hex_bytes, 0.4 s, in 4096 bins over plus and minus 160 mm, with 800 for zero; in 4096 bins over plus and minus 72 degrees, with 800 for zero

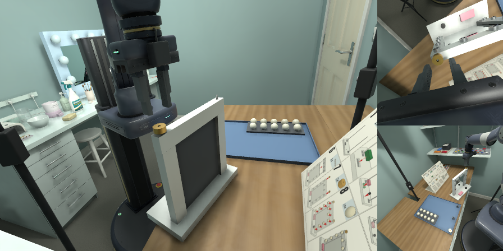R -77 119 365, 0 100 -1, 69 1 73, 38. Base. Camera 454, -5 43 90, 99 12 0

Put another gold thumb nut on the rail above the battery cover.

903A1E7E180B7DE631A7D800800800
